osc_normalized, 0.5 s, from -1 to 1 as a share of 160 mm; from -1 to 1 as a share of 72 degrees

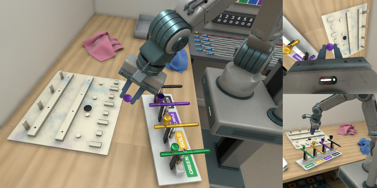R 492 287 964, 35 1 -94, 92 -18 34, 25. Base. Camera 441 654 1341, 3 -72 -70, -99 -13 9

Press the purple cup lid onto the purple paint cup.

[-0.448, -0.228, 0.017, 0.205, 0.104, -0.629, 1.00, 0.000, 0.000, 0.000]
